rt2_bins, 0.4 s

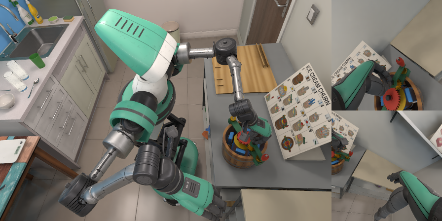R 344 -413 432, 0 0 -100, 100 -1 0, 96, tips 15 -12 123, 21 106 124, 4 106 125, -13 107 122, -28 104 102. L 513 -80 227, -6 3 -100, -99 -10 5, 0, tips 16 -41 123, 23 -54 124, 6 -53 122, -10 -41 60, -22 -41 55. Base. Camera 368 -541 1004, -29 53 -80, 94 32 -13

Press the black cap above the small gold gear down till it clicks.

0 128 128 128 128 128 128 0 128 128 128 128 128 128 128 128 128 128 128 128 128 128 128 128 128 128 132 126 128 255 128 128 128 128 128 128 128 128 128 128 128 128 128 128 128 128 128 128
